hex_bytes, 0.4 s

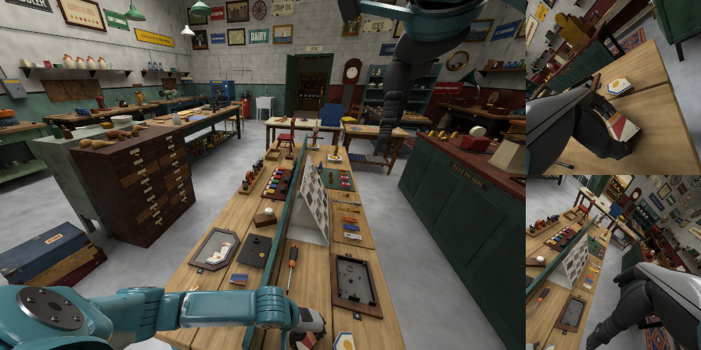R 209 75 313, 0 100 0, 55 0 84, 96, tips 15 -12 123, 21 106 124, 4 106 125. L 120 648 243, 0 100 0, -96 0 -29, 53, tips 15 -11 125, 21 -79 125, 4 -79 125. Base. Camera 663, 0 47 88, 100 0 0

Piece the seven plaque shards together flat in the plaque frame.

80080080080080080000080080080080080080080080080079383A5A08077FB7CD9A7800800800800800800800800800800800800
